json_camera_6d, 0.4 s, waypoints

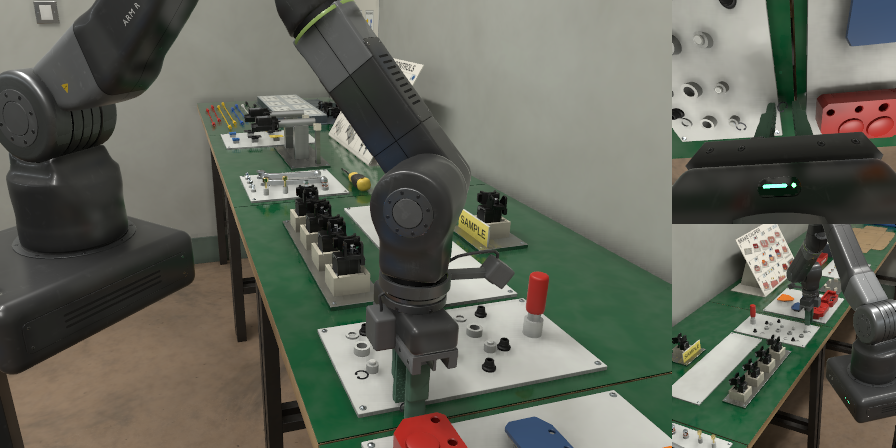R 77 188 615, 0 93 36, 27 34 -90, 23. Base. Camera 406, 0 -94 -35
{"arm": {"position": [0.077, 0.188, 0.615], "rotation": [0.962, -0.100, 0.252, 0.271, 0.343, -0.899], "gripper": 0.023}, "base": [0.000, 0.000, 0.000]}

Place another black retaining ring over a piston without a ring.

{"arm": {"position": [0.078, 0.173, 0.610], "rotation": [0.994, 0.035, -0.100, -0.106, 0.357, -0.928], "gripper": 0.023}, "base": [0.000, 0.000, 0.000]}
